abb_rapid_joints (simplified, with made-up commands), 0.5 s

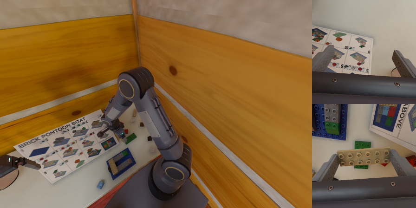R joints -25 44 -11 107 -20 37 115, 435 -95 852, 0 0 -100, 99 12 0, 95. L joints -11 16 -18 96 -16 68 0, 441 299 1031, 0 0 -100, 0 100 0, 110. Torso joints 511. Base. Camera 31 -53 1525, 50 -46 -73, -68 -74 0
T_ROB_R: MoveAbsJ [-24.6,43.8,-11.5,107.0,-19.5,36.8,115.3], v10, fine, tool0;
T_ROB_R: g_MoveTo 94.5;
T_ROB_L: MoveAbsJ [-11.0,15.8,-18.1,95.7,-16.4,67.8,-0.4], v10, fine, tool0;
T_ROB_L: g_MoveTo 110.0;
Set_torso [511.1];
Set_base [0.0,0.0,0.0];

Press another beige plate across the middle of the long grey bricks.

T_ROB_R: MoveAbsJ [-40.4,49.1,-12.3,110.3,-14.0,32.7,139.7], v300, fine, tool0;
T_ROB_R: g_MoveTo 84.7;
T_ROB_L: MoveAbsJ [-11.0,15.9,-18.1,95.6,-16.3,67.8,-0.4], v10, fine, tool0;
Set_base [-0.2,0.1,0.0];
